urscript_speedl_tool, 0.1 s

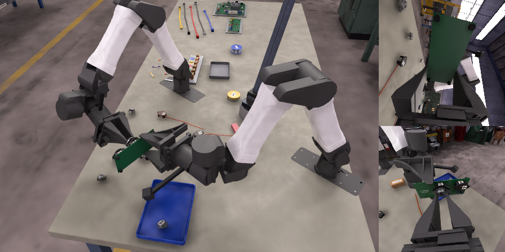R -166 536 545, 63 34 -70, -69 -18 -70, 18. L -124 551 536, -71 1 70, -1 -100 1, 59. Camera 676, -1 67 74, 100 1 0

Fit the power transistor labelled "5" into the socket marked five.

speedl(in_tool([0.000, 0.000, 0.000, 0.00, 0.00, 0.00]), a=5) # right
rq_move(227) # right
speedl(in_tool([0.000, 0.000, 0.000, 0.00, 0.00, 0.00]), a=5) # left
rq_move(88) # left
